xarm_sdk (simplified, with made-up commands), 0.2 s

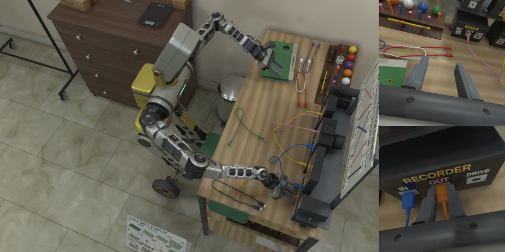R 735 -246 866, 82 -1 -57, -2 -100 0, 19. L 513 347 1006, 82 -2 -57, -2 -100 0, 45. Base. Camera 582 -847 2292, -26 47 -84, 93 37 -7
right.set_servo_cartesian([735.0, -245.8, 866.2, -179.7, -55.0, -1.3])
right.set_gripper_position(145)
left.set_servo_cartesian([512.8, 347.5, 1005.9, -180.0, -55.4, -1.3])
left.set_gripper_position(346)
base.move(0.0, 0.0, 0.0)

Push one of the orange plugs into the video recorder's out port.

right.set_servo_cartesian([734.2, -246.5, 866.3, -179.7, -55.0, -1.8])
right.set_gripper_position(261)
left.set_servo_cartesian([512.7, 347.4, 1006.0, -180.0, -55.4, -1.3])
